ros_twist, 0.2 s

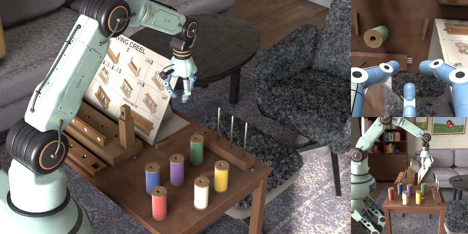R 540 68 221, 0 1 -100, 42 91 1, 33, tips 0 -24 147, 21 12 147, -21 12 147. Base. Camera -518 -1058 1229, 55 60 -58, 74 -68 0

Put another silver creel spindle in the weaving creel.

twist: {linear: {x: 0.162, y: -0.176, z: -0.005}, angular: {x: 0.03, y: 0.02, z: -0.11}}
gripper: {position: 0.033}
thumb: {thumb_x: 0.000, thumb_y: 0.000, thumb_z: 0.000}
index: {index_x: 0.000, index_y: 0.000, index_z: 0.000}
middle: {middle_x: 0.000, middle_y: 0.000, middle_z: 0.000}
cmd_vel: {linear: {x: 0.000, y: 0.000}, angular: {z: 0.00}}
